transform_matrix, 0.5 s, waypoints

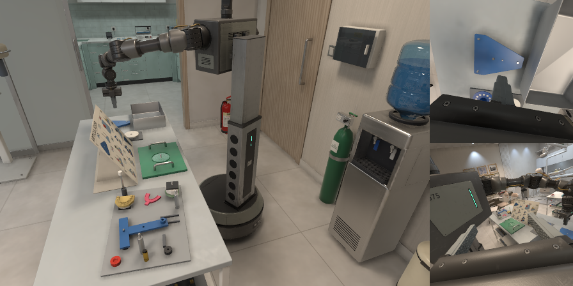R 377 -64 514, -51 86 -7, 86 51 -2, 110. L 576 482 149, 1 1 -100, -56 -83 -1, 0. Base. Camera -954 1242 749, 58 -66 -48, -75 -66 0
right matrix: -0.017 0.858 -0.514 0.377 0.071 0.514 0.855 -0.064 0.997 -0.022 -0.069 0.514; gripper: 0.110
left matrix: 0.831 -0.557 0.008 0.576 -0.557 -0.831 0.006 0.482 0.003 -0.009 -1.000 0.149; gripper: 0.000
base: 0.000 0.000 0.000

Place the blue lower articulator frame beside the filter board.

right matrix: -0.017 0.858 -0.514 0.377 0.071 0.514 0.855 -0.063 0.997 -0.022 -0.070 0.514
left matrix: 0.848 -0.530 0.001 0.584 -0.530 -0.848 0.001 0.484 0.000 -0.002 -1.000 0.120; gripper: 0.040
